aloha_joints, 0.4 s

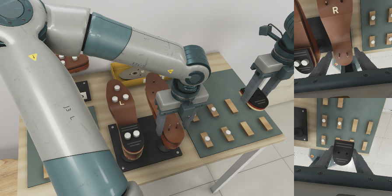R joints 117 42 -98 124 -68 88 -110, 468 -178 211, 0 0 -100, 18 -98 0, 63. L joints 122 29 -109 133 -70 71 -75, 410 98 155, 0 0 -100, 17 -99 0, 77. Torso joints 604. Base. Camera 77 268 736, 61 -14 -78, -14 -99 7
[2.128, 0.510, -1.897, 2.313, -1.223, 1.231, -1.308, 0.60, 2.045, 0.739, -1.703, 2.161, -1.181, 1.537, -1.926, 0.49, 0.604, 0.000, 0.000, 0.000]

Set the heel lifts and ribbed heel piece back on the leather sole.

[2.159, 0.523, -1.866, 2.296, -1.168, 1.263, -1.337, 0.60, 2.045, 0.736, -1.702, 2.161, -1.180, 1.536, -1.923, 0.41, 0.604, 0.000, 0.000, 0.000]
